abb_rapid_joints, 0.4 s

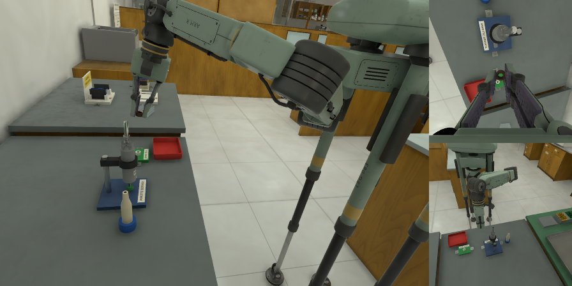R joints -65 112 74 103 76 91 -138, 734 75 227, 24 4 -97, 97 8 24, 15. Torso joints 574. Base. Camera 556 690 467, -4 -89 -46, -99 -1 11
MoveAbsJ [-64.7,111.6,74.3,103.2,76.1,90.8,-137.6], vmax, fine, tool0;
g_MoveTo 15.0;
Set_torso [573.6];
Set_base [0.0,0.0,0.0];

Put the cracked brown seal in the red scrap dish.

MoveAbsJ [-62.6,108.5,77.4,120.1,87.1,79.6,-147.5], vmax, fine, tool0;
g_MoveTo 0.0;
Set_base [-0.3,0.0,0.0];
